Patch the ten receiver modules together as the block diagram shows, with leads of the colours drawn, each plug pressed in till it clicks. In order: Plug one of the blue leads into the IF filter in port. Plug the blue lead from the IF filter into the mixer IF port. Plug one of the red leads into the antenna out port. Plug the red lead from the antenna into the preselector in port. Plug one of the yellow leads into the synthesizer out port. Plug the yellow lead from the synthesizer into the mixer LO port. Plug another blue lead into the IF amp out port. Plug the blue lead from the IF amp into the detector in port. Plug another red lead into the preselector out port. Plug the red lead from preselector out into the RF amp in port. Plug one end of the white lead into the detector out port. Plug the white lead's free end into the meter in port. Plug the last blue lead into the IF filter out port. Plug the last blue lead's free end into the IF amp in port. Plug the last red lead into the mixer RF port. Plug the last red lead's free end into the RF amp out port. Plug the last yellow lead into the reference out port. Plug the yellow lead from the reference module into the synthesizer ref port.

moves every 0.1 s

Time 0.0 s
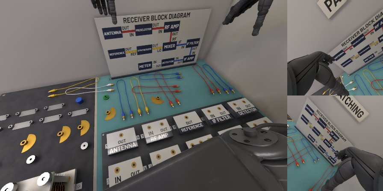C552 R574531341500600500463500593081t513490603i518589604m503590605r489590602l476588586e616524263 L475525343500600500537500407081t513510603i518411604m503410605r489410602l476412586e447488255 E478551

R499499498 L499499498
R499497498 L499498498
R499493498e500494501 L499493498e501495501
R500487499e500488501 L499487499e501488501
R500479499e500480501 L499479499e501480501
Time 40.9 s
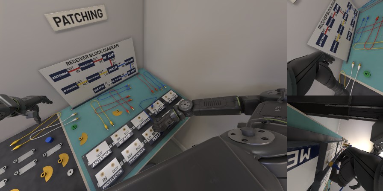C552 R512640308425557532461500408001t514529590i516547591m505538552r492536547l482535543e610571294 L391602306483599498512500401081t513510603i518411604m503410605r489410602l476412586e373544215 E478551

R509502498
Re503504493
hold
hold
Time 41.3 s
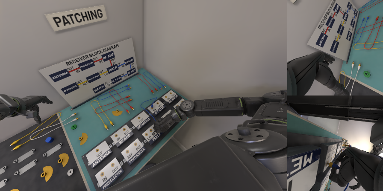C552 R514640307425557532461500408001t514529590i515547591m505538552r492536547l482535543e611571292 L391602306483599498512500401081t513510603i518411604m503410605r489410602l476412586e373544215 E478551

R503501500
hold
hold
hold
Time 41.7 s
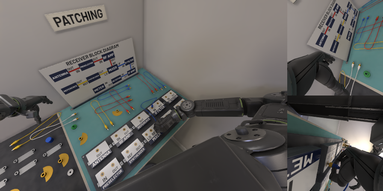C552 R514640307425557532461500408001t514529590i515547591m505538552r492536547l482535543e611572291 L391603306483599498512500401081t513510603i518411604m503410605r489410602l476412586e373544215 E478551

R502503501498500501500t504520488i505480484m500500501l500500501
R502504502495500502500t506528479i508474474e498510498
R502506503494500502500t506528478i508474473e498512497
R503508503495501502500t506529477i508473471e498513496
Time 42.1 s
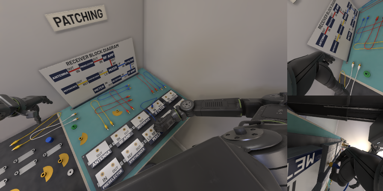C552 R514640308424557530461496408000t514530590i515548591m505538553r492536547l482535543e611574291 L391603306483599498512500401081t513510603i518411604m503410605r489410602l476412586e373544215 E478551

R502508501t506528476i508472473m500500499l500500499
R502509501
R502509500499500500500
R503508500
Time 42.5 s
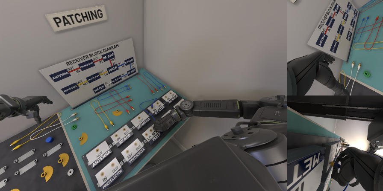C551 R514642309423557529460493409000t512533588i515551591m505538552r491536547l481535542e611576291 L391603306483599498512500401081t513510603i518411604m503410605r489410602l476412586e373544216 E478551

R503507501
R503505501e500505497
Rt508524479e499507497
hold
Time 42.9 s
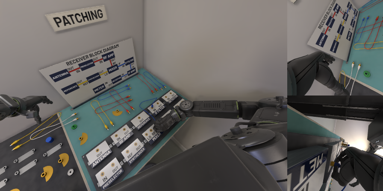C551 R514643309423557529460493409000t512534588i515551591m505538552r491536547l481535542e611577290 L391603306483599498512500401081t513510603i518411604m503410605r489410602l476412586e373544216 E478551

hold
hold
hold
R500501499
R498497498t508524481i508470476
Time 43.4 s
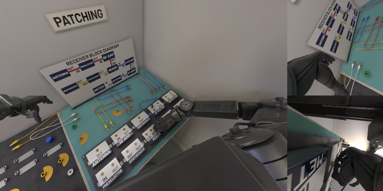C551 R514643309423558529460493409000t512534588i515551591m505538552r491536547l481535542e611577290 L391603307483599498512500401081t513510603i518411604m503410605r489410602l476412586e373544216 E478551

R498497497t506518489i506475483m500500502r500499501l501500501
R498497498t503503498i502491495m500500505r500499502l501499503
Rt502490502i500504501m500498507r500498507l501498506
Rt502489502i499507501m500499507l500499504
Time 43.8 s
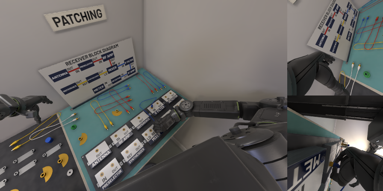C552 R513642308423558529460493409001t514530589i516551591m505537557r492535550l482534546e610577289 L391602306483598498512500401081t513510603i518411604m503410605r489410602l476412586e373544215 E478551

Rt501489502i498508501m500500505
Rt500495501i499504500r500500502l500500501
R499500499t500499500i500501500m500501503r500500503l500500501
Rt500501500i500499500m500501504l500500501
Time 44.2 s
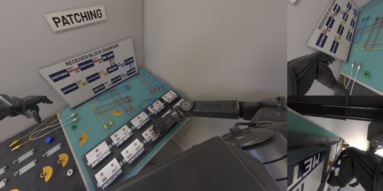C552 R513642308423557529460493408014t515521591i514558592m505536560r492534554l482533548e610577289 L390602306483598498512500401081t513510603i518411604m503410605r489410602l476412586e372544215 E478551

Rl500500501e500508494
Rm500501504e501514488
Rm500501504e501521482
Re500525479
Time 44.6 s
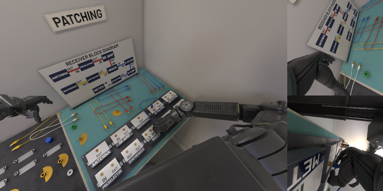C552 R513642308423557529461493408012t515522591i514557592m506536561r492534557l482533549e610580286 L390602306483598498512500401081t513510603i518411604m503410605r489410602l476412586e372544215 E478551

Rm500501504l501499501e498528476
Re496532473
Rm499501504e493535469
Rm499501504r500500499e489540466
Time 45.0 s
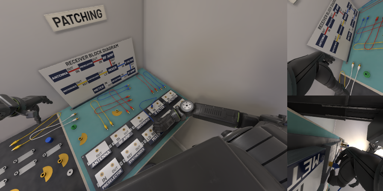C552 R513641308423557528461493408012t515522591i514557592m506536562r492534557l482532550e610589278 L390602306483598498512500401081t513510603i518411604m503410605r489410602l476412586e372544215 E478551

Re484543463
Re480542464
Re482532472
R500499499
